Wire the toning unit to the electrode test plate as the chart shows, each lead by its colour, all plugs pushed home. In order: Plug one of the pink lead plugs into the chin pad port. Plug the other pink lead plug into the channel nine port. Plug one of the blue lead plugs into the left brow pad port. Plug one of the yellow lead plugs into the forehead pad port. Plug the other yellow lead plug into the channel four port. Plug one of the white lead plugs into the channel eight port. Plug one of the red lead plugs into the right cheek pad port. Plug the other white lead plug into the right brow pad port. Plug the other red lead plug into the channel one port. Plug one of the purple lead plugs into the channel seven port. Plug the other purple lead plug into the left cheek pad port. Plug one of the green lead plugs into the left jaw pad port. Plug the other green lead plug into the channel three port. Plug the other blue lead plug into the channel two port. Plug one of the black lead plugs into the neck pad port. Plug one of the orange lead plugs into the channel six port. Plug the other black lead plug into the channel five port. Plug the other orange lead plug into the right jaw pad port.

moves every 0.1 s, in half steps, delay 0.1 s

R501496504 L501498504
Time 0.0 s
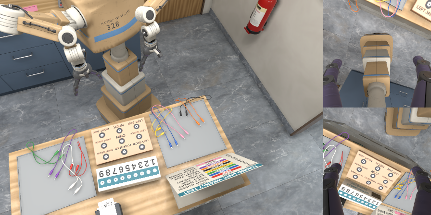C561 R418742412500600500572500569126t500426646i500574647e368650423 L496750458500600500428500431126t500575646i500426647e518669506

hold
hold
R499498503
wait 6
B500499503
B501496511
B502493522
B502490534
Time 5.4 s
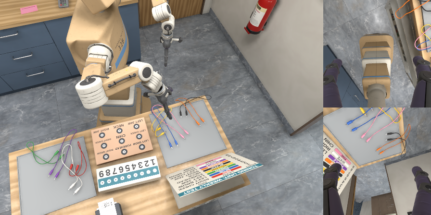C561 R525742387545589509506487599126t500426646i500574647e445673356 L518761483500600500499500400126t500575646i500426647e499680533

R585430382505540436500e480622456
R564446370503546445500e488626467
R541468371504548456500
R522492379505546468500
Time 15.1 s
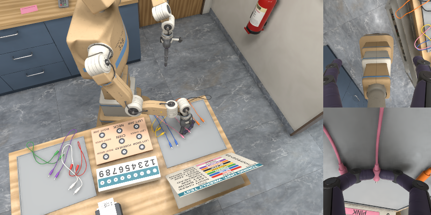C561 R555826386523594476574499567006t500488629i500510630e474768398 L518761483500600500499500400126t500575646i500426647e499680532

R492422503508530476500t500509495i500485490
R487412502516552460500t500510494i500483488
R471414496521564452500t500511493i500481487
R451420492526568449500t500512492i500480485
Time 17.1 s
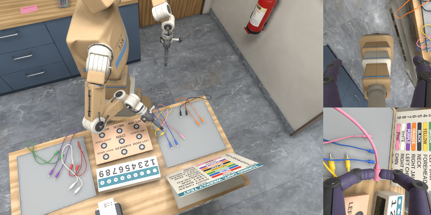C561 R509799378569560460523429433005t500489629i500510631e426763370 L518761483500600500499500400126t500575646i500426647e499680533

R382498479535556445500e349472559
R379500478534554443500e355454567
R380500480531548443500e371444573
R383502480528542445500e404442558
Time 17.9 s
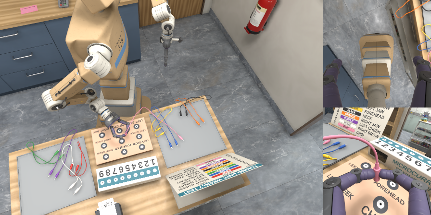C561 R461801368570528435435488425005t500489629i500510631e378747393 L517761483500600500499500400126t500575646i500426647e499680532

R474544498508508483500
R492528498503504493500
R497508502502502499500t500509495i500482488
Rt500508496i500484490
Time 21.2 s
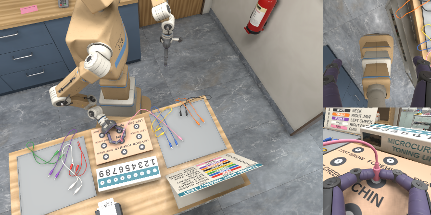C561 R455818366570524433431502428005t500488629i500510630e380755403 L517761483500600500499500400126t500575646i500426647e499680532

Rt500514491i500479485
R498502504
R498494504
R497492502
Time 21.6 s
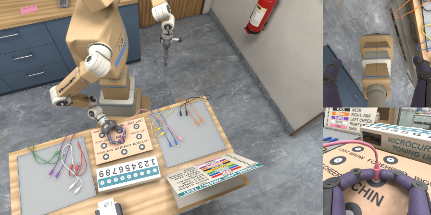C561 R455818366570524433430502428005t500488629i500510630e380755404 L517761483500600500499500400126t500575646i500426647e499680532

Rt500512492i500480486
Rt500510494i500483489
Rt500512493i500481488
Rt500510494i500484490
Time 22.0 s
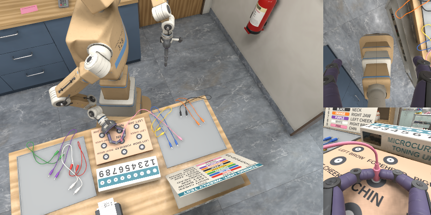C561 R455817366570525433431502428005t500488630i500510631e380755403 L518761483500600500499500400126t500575646i500426647e499680532

Rt500504498i500493497
R498498501t500499500i500501500
Rt500497500i500503500
Rt500495500i500505499
Rt500494500i500507499
Rt500496500
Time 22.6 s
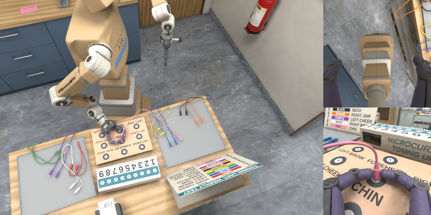C561 R455817366570524433430502428012t500485630i500513631e380755404 L517761483500600500499500400126t500575646i500426647e499680532

Rt500499500i500503500
hold
hold
R482486520
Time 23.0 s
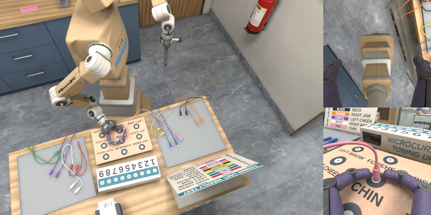C561 R455818366570524433431502428020t500481630i500518630e380755403 L517761483500600500499500400126t500575646i500426647e499680532

R466472535498500501500
R467452537496498505500
R482438531492496513500
R526450516479486533500e493474461
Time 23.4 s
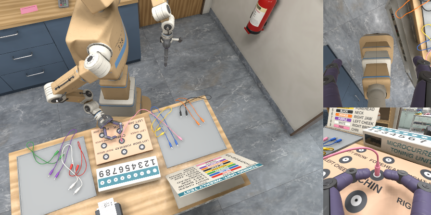C561 R450810372570526433431498427020t500482630i500518630e375749405 L517761483500600500499500400126t500575646i500426647e499680532

R567470506464474554500t500499500i500502500
R586486502455468559500
R592492503451464560500
R587494504450462558500t500499500
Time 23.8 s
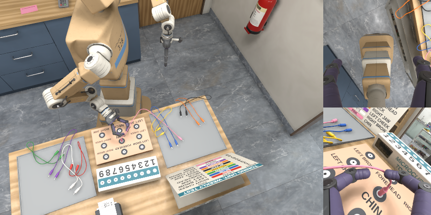C561 R464805373570536438455455423022t500481630i500519630e377748397 L518761483500600500499500400126t500575646i500426647e499680532

R587494504449460556500
R584494503450460555500
R582494503453458559500
R582494503455456559500
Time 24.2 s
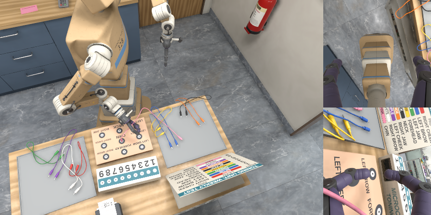C561 R484805374570544444504419441023t500480630i500520630e387758393 L517761483500600500499500400126t500575646i500426647e499680532

R579494502460456559500e575544478
R577494503463454559500
R577494503467452561500
R569494502472452558500
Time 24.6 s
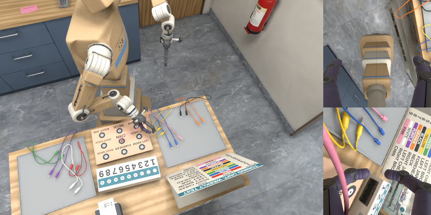C561 R502805374565559451556420477023t500480630i500520630e403768389 L518761483500600500499500400126t500575646i500426647e499680532

R560494500478456553500e616534494
R557494502484458547500e634514470
R551494507490462538500e620472421
R540494502490466536500e582466432
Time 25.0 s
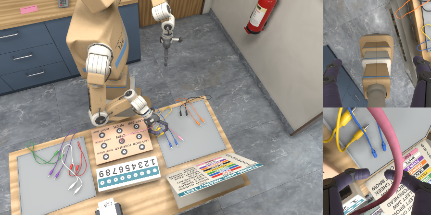C561 R515805374555574461583445511023t500480630i500520630e427775386 L518761483500600500499500400126t500575646i500426647e499680532

R534494496491468537500e553492489
R547494502493458543500e564520541
R563494503496446551500
R570496503500438553500
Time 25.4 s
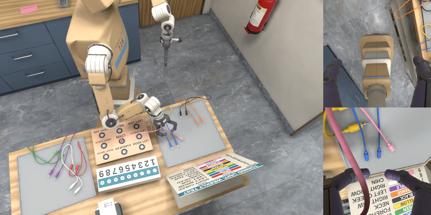C561 R525805374540586469588473540023t500480630i500520630e443772381 L517761483500600500499500400126t500575646i500426647e499680533

R570500501504436553500
R554508502504450538500
R539512505503468522500
R519508504501484509500
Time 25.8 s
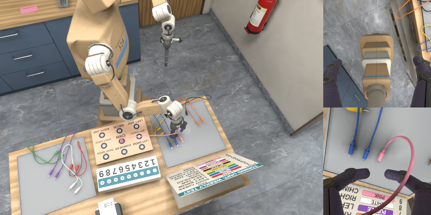C561 R539807374518597484569499572023t500480630i500520630e467770393 L518761483500600500499500400126t500575646i500426647e499680533

R504500502
hold
R498498501500500500500
hold
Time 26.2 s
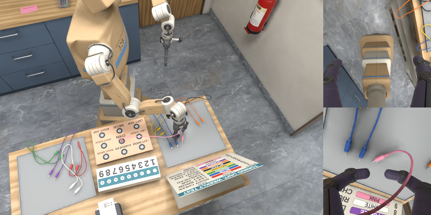C561 R541808374517598486566500575023t500480630i500520630e471769395 L517761483500600500499500400126t500575646i500426647e499680533

hold
R497496502
hold
hold
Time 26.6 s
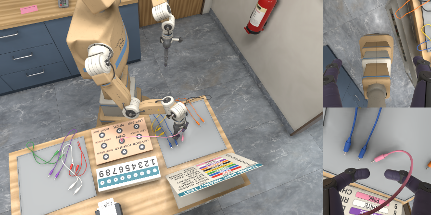C561 R541808374516598486566500575023t500480630i500520630e471769395 L518761483500600500499500400126t500575646i500426647e499680533

hold
hold
hold
hold
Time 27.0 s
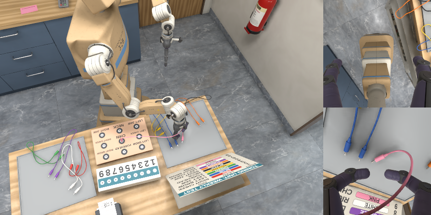C561 R541809374516598486566500575023t500480630i500520630e471769395 L518761483500600500499500400126t500575646i500426647e499680533

hold
hold
hold
hold
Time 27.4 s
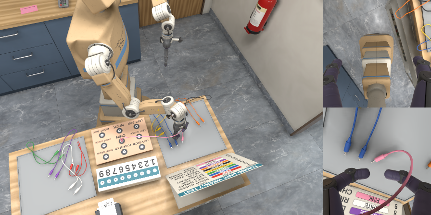C561 R541809374516598486566500575023t500480630i500520630e471769395 L518761483500600500499500400126t500575646i500426647e499680533

hold
hold
hold
hold
hold
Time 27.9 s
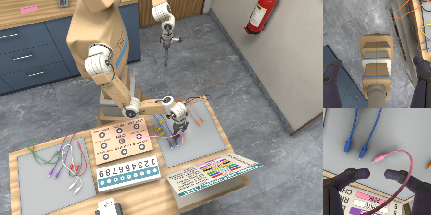C561 R541809374516598486566500575023t500480630i500520630e471769395 L518761483500600500499500400126t500575646i500426647e499680533

hold
hold
hold
hold
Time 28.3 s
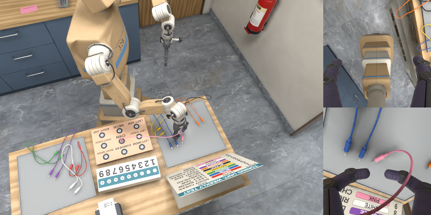C561 R541809374516598486566500575023t500480630i500520630e471769395 L518761483500600500499500400126t500575646i500426647e499680533

hold
R497492502501506502500
R498474501509532506500
R501458502515560512500
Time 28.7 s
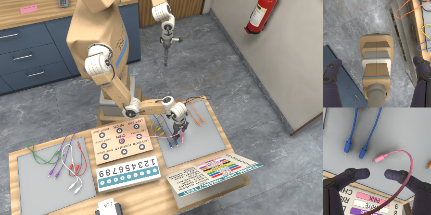C561 R541808374516598486567500574023t500480630i500520630e471769395 L518761483500600500499500400126t500575646i500426647e499680533

R508452502512576511500
R512458499504578509500e543466502
R516486502493580504500e528482517
R518520505483578497500
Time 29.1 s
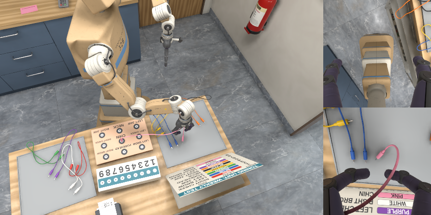C561 R542800374502599489595502531023t500480630i500520630e480761392 L518761483500600500499500400126t500575646i500426647e499680533

R512538504482560495500
R506538501487540495500
R501522502492520496500
hold
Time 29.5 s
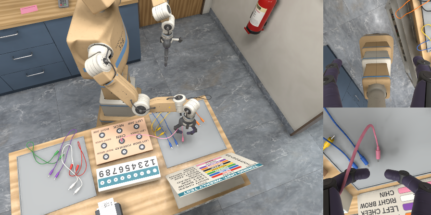C561 R545807374496598479599501486023t500480630i500520630e484759395 L518761483500600500499500400126t500575646i500426647e499680533

R497496502
hold
hold
hold
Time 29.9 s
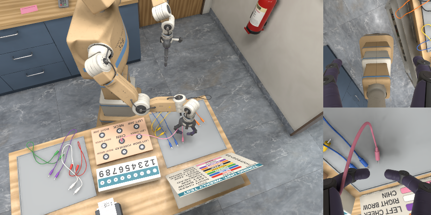C561 R546808374496597477599500483023t500480630i500520630e484759396 L518761483500600500499500400126t500575646i500426647e499680533

R497496502
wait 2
R496518501500494500500
R495542496500486500500
R496550493500484500500
R496550493502486499500
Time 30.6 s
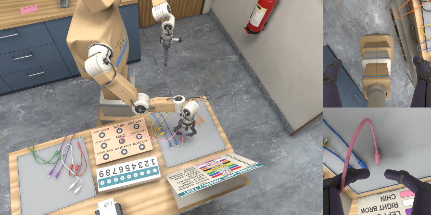C561 R545813373497597477599500488023t500480630i500520630e483761398 L518761483500600500499500400126t500575646i500426647e499680533

R496546498502490499500
R496538501
R497530502
R497520502t500505500i500495500
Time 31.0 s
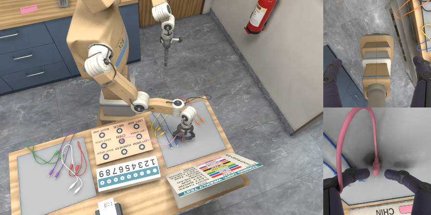C561 R545824372498598478600501495023t500480630i500520630e482763401 L518761483500600500499500400126t500575646i500426647e499680533

R498508501
R497500502
Rt500502501i500496501
Rt500502501i500496501
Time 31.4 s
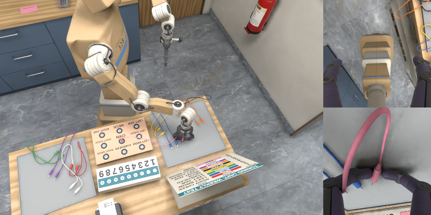C561 R545827372499598478600500495014t500485629i500515630e482763402 L518761483500600500499500400126t500575646i500426647e499680533

Rt500502501i500496501
Rt500500501i500501501
Rt500504498i500492496
Rt500509495i500484491
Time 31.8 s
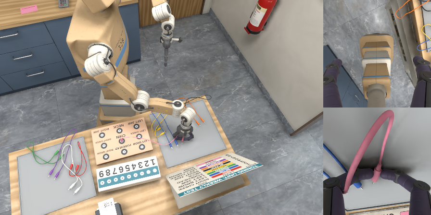C561 R545827372499598478600500495010t500486630i500512630e482763402 L518761483500600500499500400126t500575646i500426647e499680532

Rt500513492i500479486
Ri500480487
Rt500513493
hold
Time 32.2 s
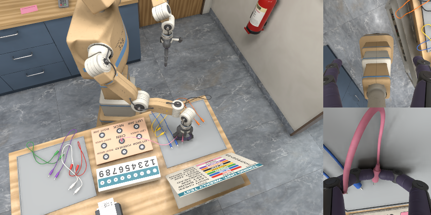C561 R545827372499598478600500495005t500488629i500510629e482763402 L518761483500600500499500400126t500575646i500426647e499680532

hold
R497470502497504499500t500513492
R497440502495512496500
R497418502487532487500t500512493i500481489
R495402503479554480500t500513492i500480487
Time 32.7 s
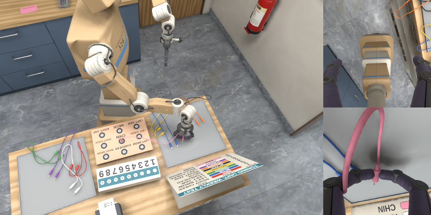C561 R545819372500597475599497488005t500488629i500510629e481763400 L518761483500600500499500400126t500575646i500426647e499680532

R494390502477564472500i500479487
R489390495476566468500t500514491
R477416484480556470500e487470434
R468444474486540476500e463502455
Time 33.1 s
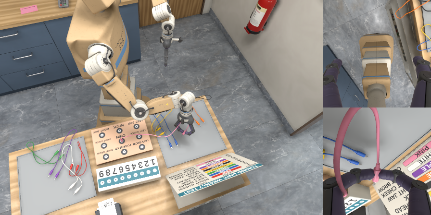C561 R544797371505590457581471449005t500488629i500509630e481757386 L518761483500600500499500400126t500575646i500426647e499680533

R464452469488534479500e454524478
R454460454485536474500e445526479
R438476433480542463500e426510451
R426488420480544456500
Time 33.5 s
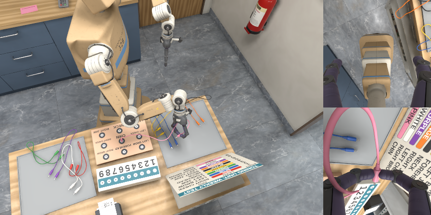C561 R535789361509584446557451434005t500488629i500509630e470760378 L518761483500600500499500400126t500575646i500426647e499680533

R421496416484540455500
R421498416486536454500
R421500416486534451500
R419498420488530450500
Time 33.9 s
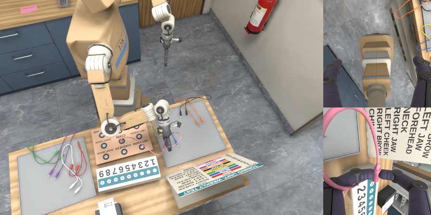C561 R519788342519571432515430430005t500488629i500510630e448755363 L517761483500600500499500400126t500575646i500426647e499680533

R417498423489526452500
R410500428491524451500
R403502435494522448500
R396502447496518447500e385500527
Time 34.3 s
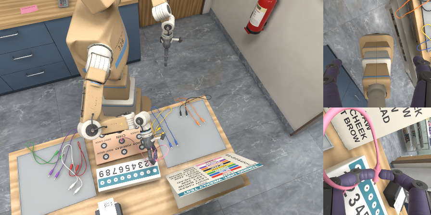C561 R501788325530558424474428435005t500488629i500510630e427742353 L518761483500600500499500400126t500575646i500426647e499680533

R388500455495518450500e361512555
R380498458497516449500e350508582
R380498465497512449500e360508607
R378500469499510448500e378510623
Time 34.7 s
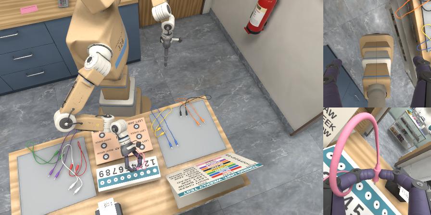C561 R478788315541543419442444441005t500488629i500510630e398741364 L517761483500600500499500400126t500575646i500426647e499680533

R382502471501508448500e407512626
R380506473503506447500e432516624
R383508473504504449500e459520607
R391518477504504452500e485532588
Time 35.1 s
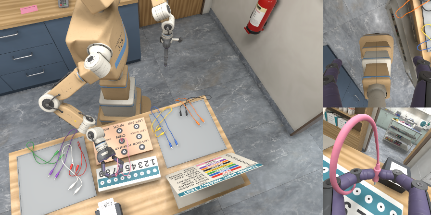C561 R453788309550526417422472444005t500488629i500509630e377743390 L517761483500600500499500400126t500575646i500426647e499680533

R406528482504502456500e509546567
R436538488504500466500e522548540
R466544496503500479500
R488534501500500490500t500513492i500481487
